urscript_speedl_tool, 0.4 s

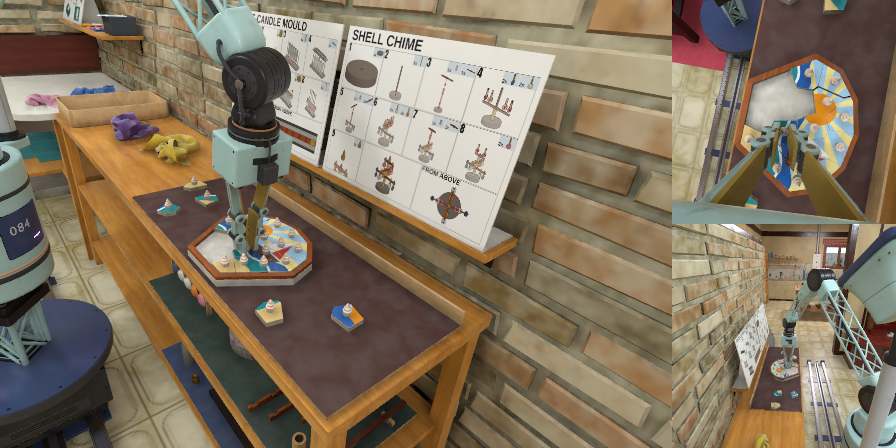R -156 460 748, -11 99 12, 73 0 69, 15. Base. Camera 522, 3 48 88, 100 -7 0

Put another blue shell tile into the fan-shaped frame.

speedl(in_tool([-0.003, 0.003, 0.000, 0.00, 0.00, 0.00]), a=5)
rq_move(255)
set_base([0.000, 0.000, 0.000])
